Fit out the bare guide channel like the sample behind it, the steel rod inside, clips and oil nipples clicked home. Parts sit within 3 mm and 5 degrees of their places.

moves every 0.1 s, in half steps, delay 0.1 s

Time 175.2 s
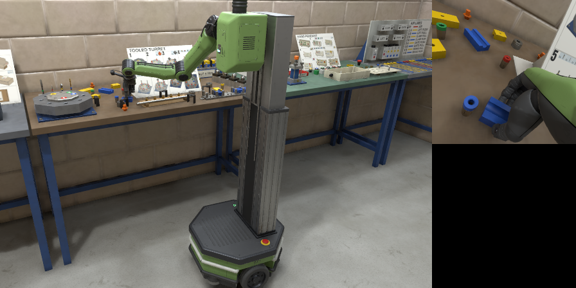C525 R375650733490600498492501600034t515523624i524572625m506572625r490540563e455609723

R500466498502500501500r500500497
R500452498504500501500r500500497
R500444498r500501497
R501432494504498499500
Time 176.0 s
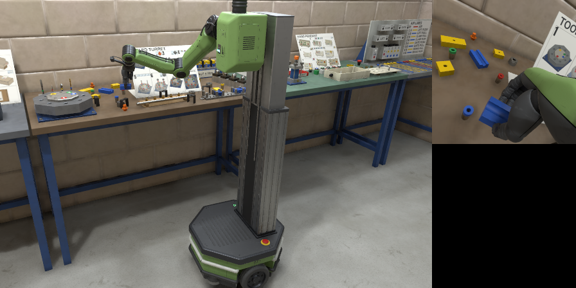C525 R377630725490599501478497597034t515523624i523572625m507572625r490542557e453606725

R517514451497476495500
R508516475497488495500
hold
hold
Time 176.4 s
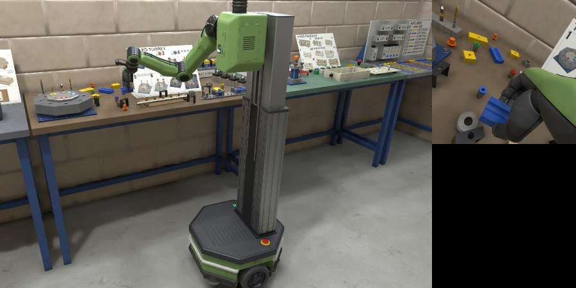C525 R380632716493600499462499593034t515523624i523572625m506572625r490543556e456610723

hold
B499500499
B494500492
B483500479
B471501464
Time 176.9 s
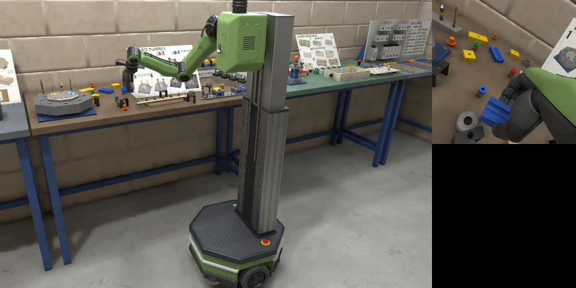C525 R381632717494600499463499593034t515523624i523572625m506572625r490543556e458610724

B460502452
R508496506501500502500 B451502442
B445503435
B441504429
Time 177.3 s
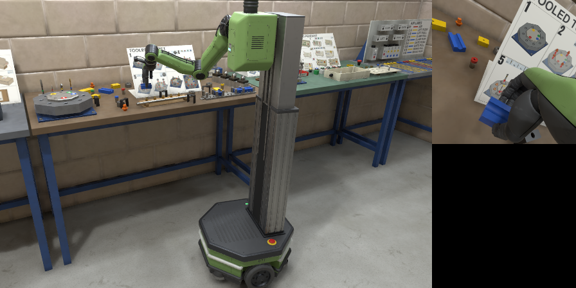C525 R407632743493600500476499597034t515523624i523572625m506572625r490543556e483610739

R504498498 B441504427
B443504432
B447503436
B454502445
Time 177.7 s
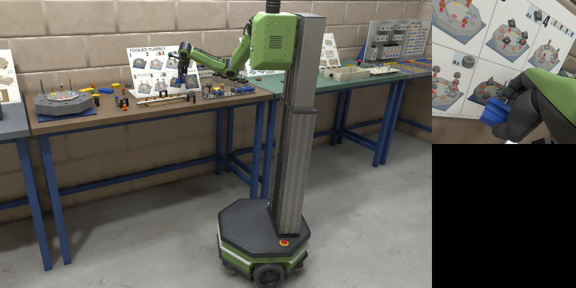C525 R460632778493600501500499600034t515523624i523572625m506572625r490543556e538610757

B463502456
R496500498 B474501468
R494500500 B486501484
hold
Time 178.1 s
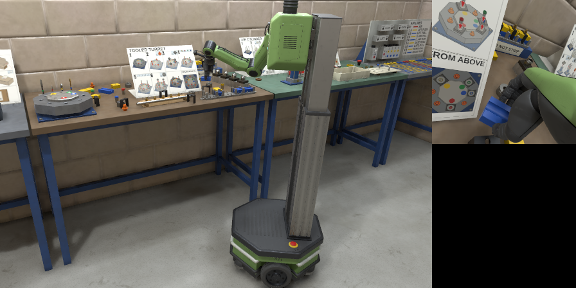C525 R490632790493600502512499599034t515523624i523572625m506572625r490543556e560610759

R493502498
hold
hold
hold
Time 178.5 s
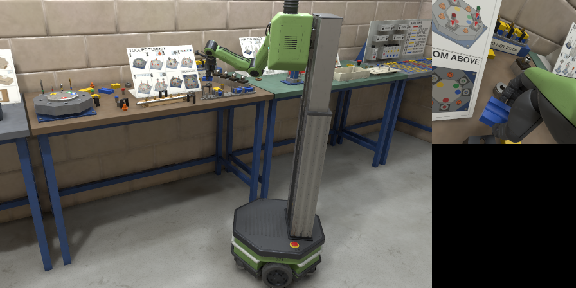C525 R489632790494600502512499599034t515523624i523572625m506572625r490543556e560610759

R499492484501490501500 B500500500
R496488466504478502500
R499488443506466503500
R503490424507456504500
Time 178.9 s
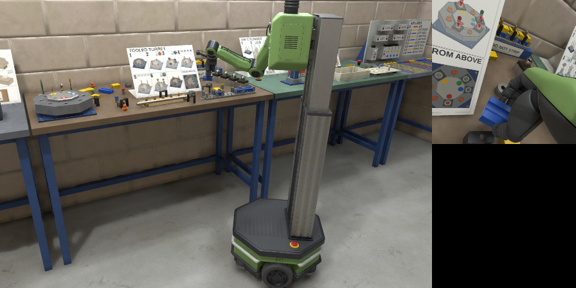C525 R489631786492600503501497600034t515523624i523572625m506572625r490543556e563612758

R506496407504450504500
R508504400503448503500
R509516404499454501500
R510526417496464498500
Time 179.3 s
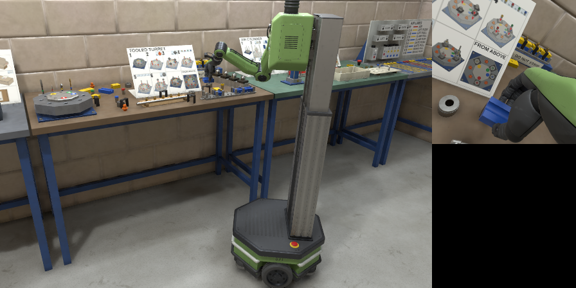C525 R490630769488599503469493595034t515523624i523572625m506572625r490543556e570616754

R508532444493480496500
R505532470493492496500
R502520487496498496500
hold
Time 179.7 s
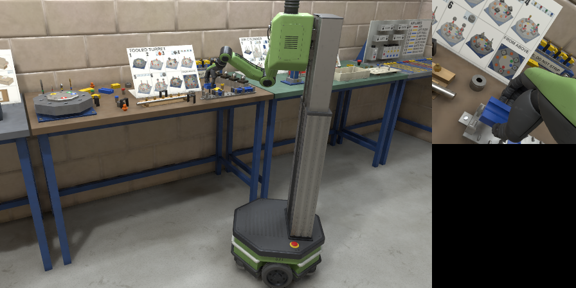C525 R493636756490599498453498588034t515523624i523572625m506572625r490543556e575621747

R499500499
hold
hold
R501504501
R501508501
